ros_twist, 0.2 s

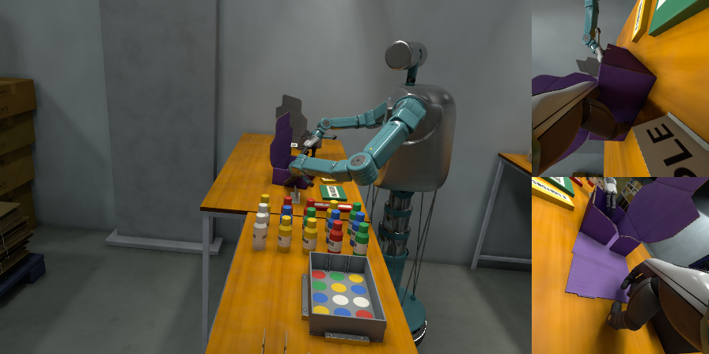R 486 -237 12, 7 11 -99, 54 83 13, 16, tips 17 25 106, 17 68 107, 6 44 74. L 511 165 21, 54 -23 -81, 4 97 -25, 6, tips 15 -37 123, 21 -57 124, 5 -59 125. Base. Camera 172 1833 658, 24 -91 -34, -96 -27 6

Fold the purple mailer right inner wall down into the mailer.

right_twist: {linear: {x: -0.001, y: 0.006, z: -0.051}, angular: {x: 0.00, y: 0.00, z: 0.00}}
right_gripper: {position: 0.017}
right_thumb: {thumb_x: 0.000, thumb_y: 0.000, thumb_z: 0.000}
right_index: {index_x: 0.000, index_y: 0.000, index_z: 0.000}
right_middle: {middle_x: 0.000, middle_y: 0.000, middle_z: 0.000}
left_twist: {linear: {x: 0.000, y: 0.000, z: 0.000}, angular: {x: 0.00, y: 0.00, z: 0.00}}
left_gripper: {position: 0.000}
left_thumb: {thumb_x: 0.000, thumb_y: 0.000, thumb_z: 0.000}
left_index: {index_x: 0.000, index_y: 0.000, index_z: 0.000}
left_middle: {middle_x: 0.000, middle_y: 0.000, middle_z: 0.000}
cmd_vel: {linear: {x: 0.000, y: 0.000}, angular: {z: 0.00}}
